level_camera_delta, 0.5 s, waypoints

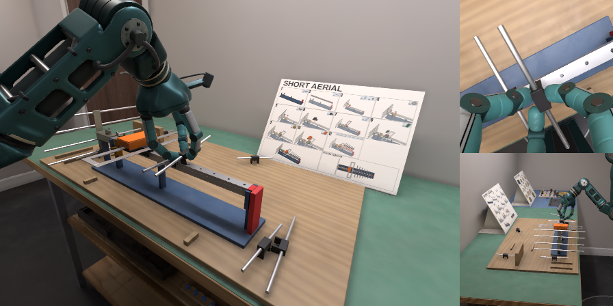R -87 175 423, 24 96 15, 1 15 -99, 15, tips 0 -13 151, 16 9 153, -13 8 151. Base. Camera 315, 2 38 93, 100 -5 0

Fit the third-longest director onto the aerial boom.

R502507503497494506485t501502499i483493490m511500495 B500500500
